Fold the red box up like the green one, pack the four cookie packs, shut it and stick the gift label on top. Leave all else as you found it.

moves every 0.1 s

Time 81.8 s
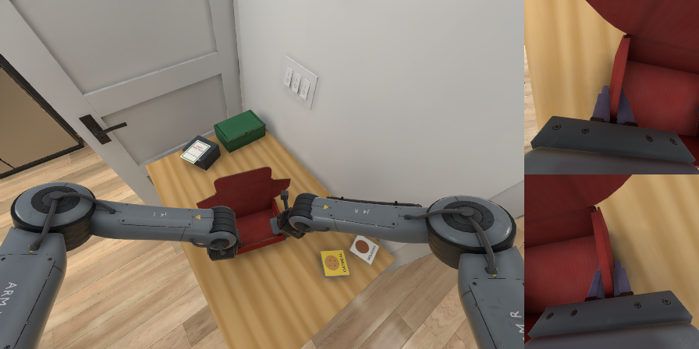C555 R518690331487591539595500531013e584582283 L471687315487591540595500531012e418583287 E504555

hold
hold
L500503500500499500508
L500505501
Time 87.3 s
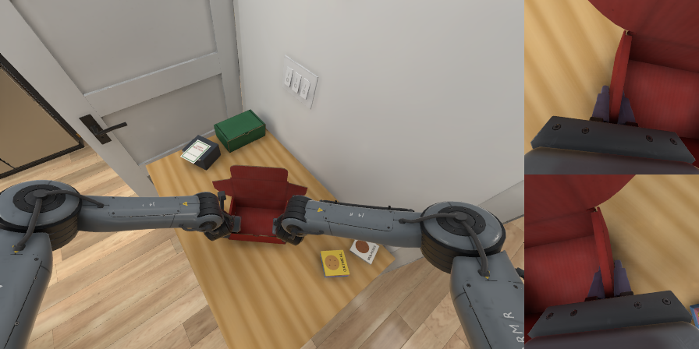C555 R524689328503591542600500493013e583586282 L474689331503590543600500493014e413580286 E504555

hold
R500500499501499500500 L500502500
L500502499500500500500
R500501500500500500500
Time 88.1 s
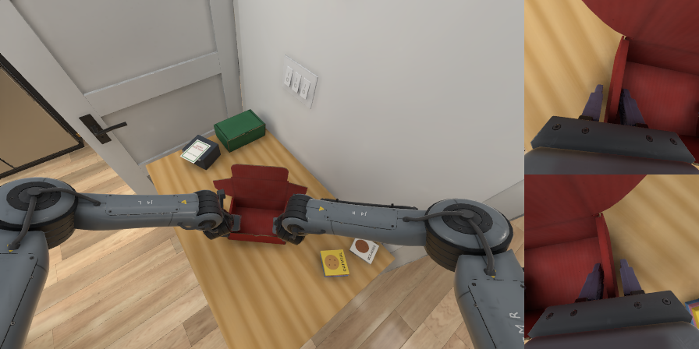C555 R524685328503591542600500494032e584584282 L474685331503590543600500493032e413578287 E504555

R500464501e506477502 L500464501
R500461499 L499461499
R503461494 L496461494
R506466490 L492466491
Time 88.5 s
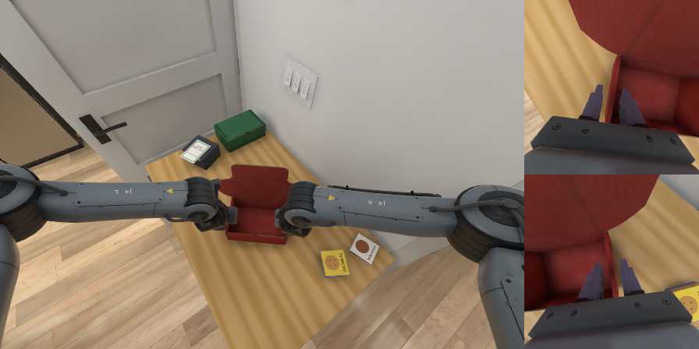C555 R525668326503591542600500494032e587574282 L473668329503590543600500493032e409568285 E504555

R505480492 L495480493
L498494497
hold
hold
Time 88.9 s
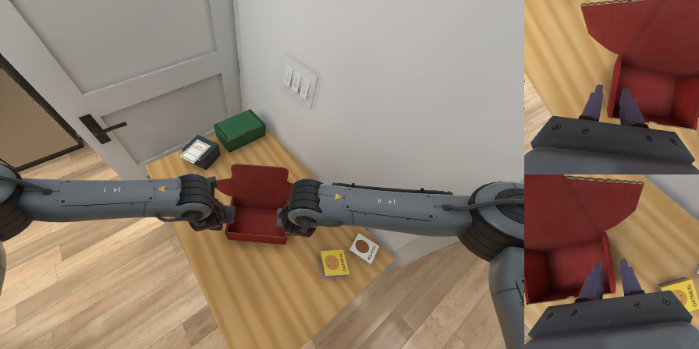C555 R526664325503591542600500493032e590571282 L472665328503590543600500493032e406565284 E504555

R512501489497490496540 L492488502498508501518
R524502479493478492540 L485475503495517502500
R527502477490469489540 L484470504493527502500e473476483
R526502478489463487540 L486472503493534501500
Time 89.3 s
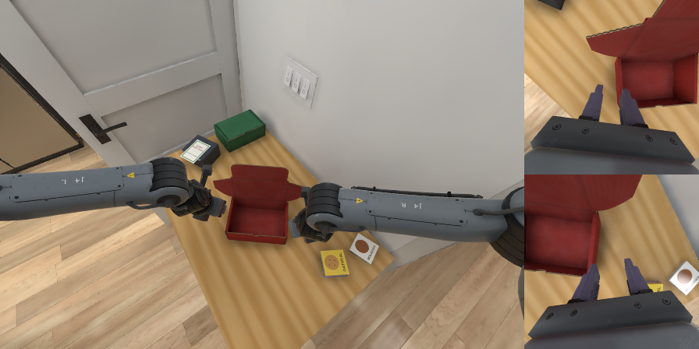C555 R536665316502594533595488530053e597568279 L466655329513593533593501463038e398559279 E504555

R523501480489460488540 L487474502494537499500
R522501480488458489533 L488477501495538498500
R522501481488458491500e515487491 L489477502497538496500
R522501481488458493500e514487491 L490476503498538495500
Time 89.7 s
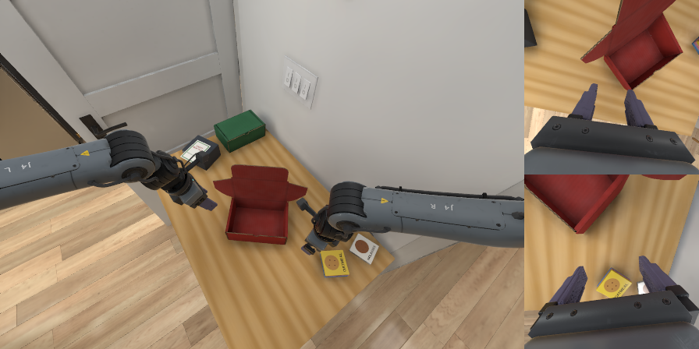C555 R546666308501599517556485582093e605563275 L461644330531594515558494419050e389554272 E504555

R523502480488457495500e512488491 L491476505500537493500
R525503479489458496500 L493477509501537491500
R528509476491465498500 L499479516503536489500
R530517475493474500500e526514483 L506482524505534488500
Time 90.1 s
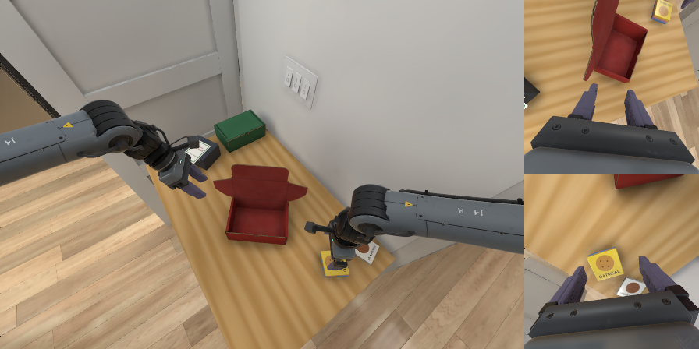C555 R557669298500600502501498600093e612559270 L459634336547588496505493400050e390550272 E504555

R523525482496485500500e520521488 L514490533504526490500
R513529491 L521495540503516493500
R504519498 L520498539502508497500
L516500531
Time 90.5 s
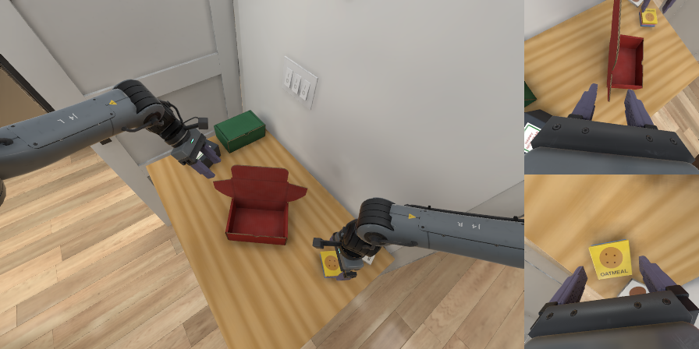C555 R562678294500600500493500600093e617567268 L466632352553584488483497402050e408551283 E504555

L509501516
L503501505500499500500
L499500501
hold
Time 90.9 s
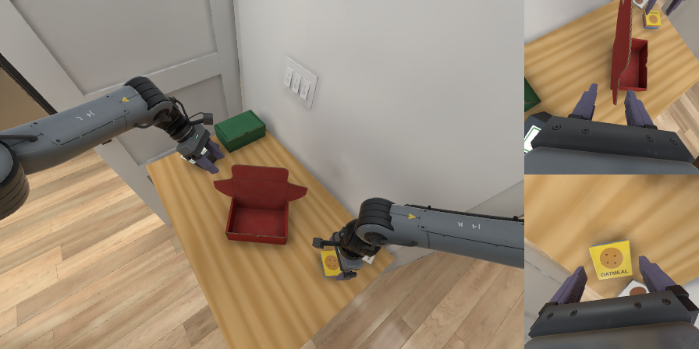C555 R562678294500600500493500600093e617567268 L468632354553584488483497401050e414552286 E504555

hold
hold
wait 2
R501499500
hold
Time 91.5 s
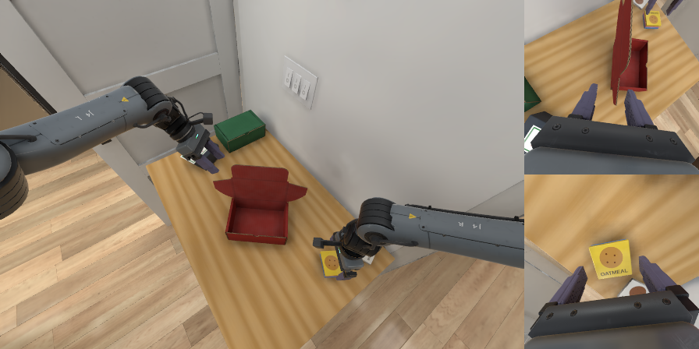C555 R562678294500600500493500600093e617567267 L468632354553584489483497401050e414552285 E504555

R500500500
hold
R500507500
R502520500
R502527500e500524500 Le500501500
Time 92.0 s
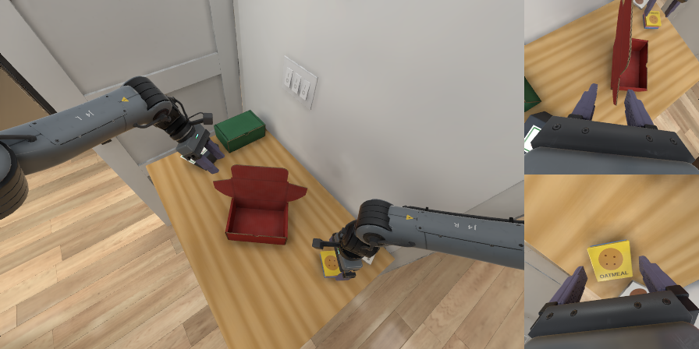C555 R563682294500600500493500600093e616569268 L468632354553584489483497401050e414552285 E504555

R500525500e500526499
R500520500
R500514500
R500509500500500500479
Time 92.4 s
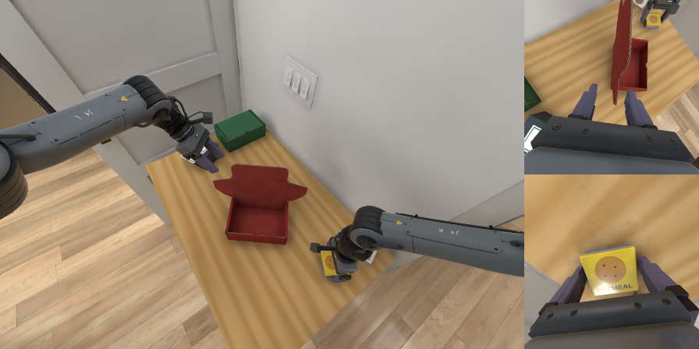C555 R563691294500600500493500600093e616577268 L468632354553584489483497401050e414552285 E504555

R500505500
R500502500
hold
hold
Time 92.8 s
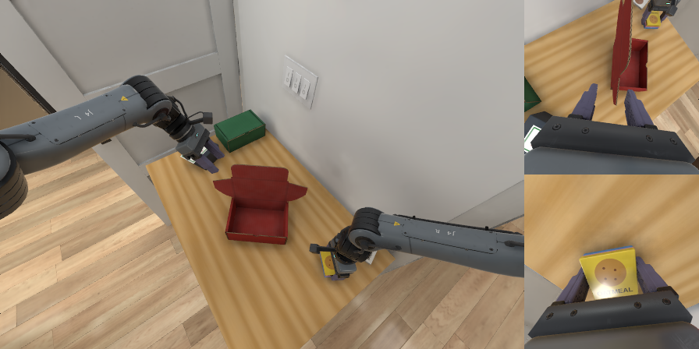C555 R563692294500600500493500600078e615578268 L468632354553584489483497401050e414552285 E504555

hold
R500498500
R500494500
R500486500
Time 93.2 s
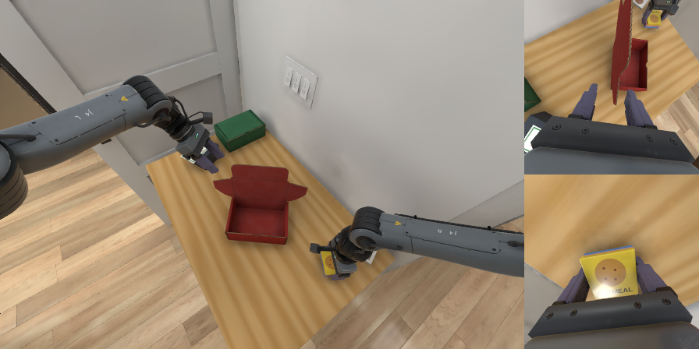C555 R563690294500600500493500600077e615577268 L468632354553584489483497401050e414552285 E504555

R501475500
R501475501
R500487500
hold
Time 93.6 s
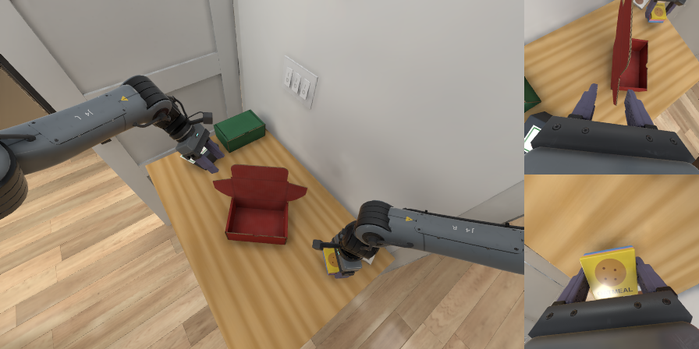C555 R563682294500600500493500600077e618572267 L468632354553584489483497401050e414552285 E504555

hold
hold
R499479502
R495459504500501500500
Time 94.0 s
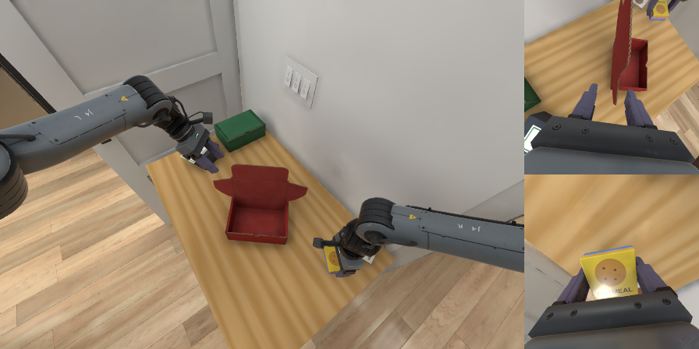C555 R562676295500600500493500600077e618571266 L468632354553584489483497401050e414552285 E504555

R482456511500502500500
R467465518500503500500e476479518
R455480525500504500500
R450493528500504500500
